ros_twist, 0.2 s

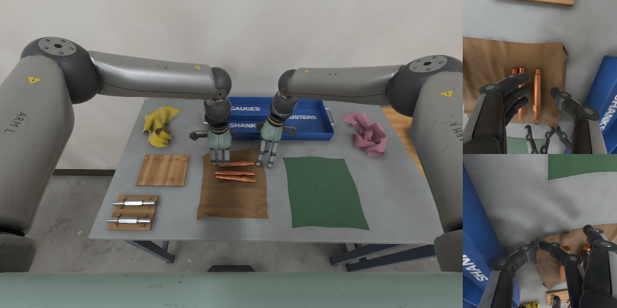R 606 -122 31, -9 21 -97, -100 -2 9, 0, tips 0 -10 145, 23 77 145, 0 5 145, -23 77 145. L 550 37 70, -1 -1 -100, 100 0 -1, 33, tips 0 26 145, 23 -25 147, 0 -25 147, -23 -26 147. Base. Head 0 54. Camera 130 -1 669, 58 0 -82, 0 -100 0

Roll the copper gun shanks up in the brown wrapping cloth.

right_twist: {linear: {x: -0.002, y: 0.004, z: -0.003}, angular: {x: -0.19, y: 0.00, z: 0.00}}
right_gripper: {position: 0.000}
right_thumb: {thumb_x: 0.000, thumb_y: 0.000, thumb_z: 0.000}
right_index: {index_x: 0.000, index_y: 0.000, index_z: 0.000}
right_middle: {middle_x: 0.000, middle_y: 0.000, middle_z: 0.000}
right_ring: {ring_x: 0.000, ring_y: 0.000, ring_z: 0.000}
left_twist: {linear: {x: 0.005, y: 0.082, z: 0.009}, angular: {x: 0.00, y: 0.00, z: -0.02}}
left_gripper: {position: 0.041}
left_thumb: {thumb_x: 0.000, thumb_y: 0.006, thumb_z: -0.001}
left_index: {index_x: 0.000, index_y: -0.005, index_z: -0.001}
left_middle: {middle_x: 0.000, middle_y: -0.005, middle_z: -0.001}
left_ring: {ring_x: 0.000, ring_y: -0.006, ring_z: -0.001}
cmd_vel: {linear: {x: 0.000, y: 0.000}, angular: {z: 0.00}}
head: {pan: 0.00, tilt: 0.00}
